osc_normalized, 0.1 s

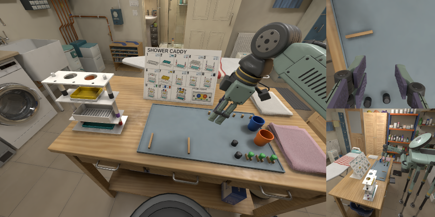R 584 -133 175, 5 22 -97, 98 -21 0, 40. Base. Head 8 42. Camera 238 12 493, 73 10 -68, 14 -99 0

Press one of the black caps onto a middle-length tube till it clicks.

[-0.002, -0.127, -0.064, 0.002, -0.002, -0.019, 0.33, 0.000, 0.000, 0.000, 0.000, 0.000]
